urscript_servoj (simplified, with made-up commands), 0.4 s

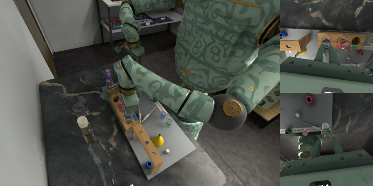R joints 66 49 -75 126 121 -123 105, 331 -202 142, -20 -4 -98, 20 -98 0, 36. L joints 73 16 -76 83 103 -115 92, 503 56 125, 0 0 -100, -16 -99 0, 17. Torso joints 322. Base. Camera 645 369 607, -35 -57 -74, -88 47 6
right: servoj([1.1481, 0.8635, -1.3137, 2.1917, 2.1124, -2.1477, 1.8376])
right: rq_move(172)
left: servoj([1.2674, 0.2796, -1.3223, 1.4508, 1.8009, -2.0007, 1.6055])
left: rq_move(215)
set_torso([0.322])
set_base([0.000, 0.000, 0.0000])

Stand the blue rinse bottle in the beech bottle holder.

right: servoj([1.0844, 0.8612, -1.3141, 2.1768, 2.0272, -2.1139, 1.7994])
left: servoj([1.2653, 0.2811, -1.3235, 1.4533, 1.7985, -1.9994, 1.6060])
left: rq_move(171)
set_base([0.000, 0.000, 0.0001])
